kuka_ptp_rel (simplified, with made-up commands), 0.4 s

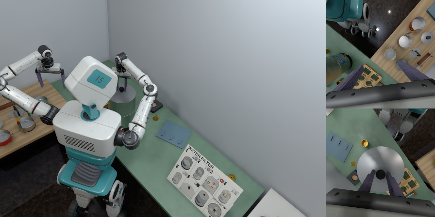R joints 112 5 -91 65 -71 100 -132, 498 -2 352, 0 0 -100, -23 97 0, 43. L joints 10 116 20 113 -54 104 -131, 301 386 406, 0 0 -100, -32 95 0, 128. Torso joints 353. Base. Camera -756 -521 1586, 69 11 -72, 28 -95 11

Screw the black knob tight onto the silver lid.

R: GRIP(26.2)
